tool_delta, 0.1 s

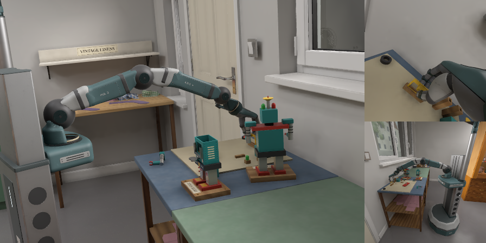R 266 488 1809, 9 99 6, 95 -11 30, 13, tips 15 32 124, 24 60 125, 7 60 125. Base. Camera 557, -2 22 98, 100 8 0

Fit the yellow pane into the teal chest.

R501504459500500500487t501515495i499493498m499492497 B500500500
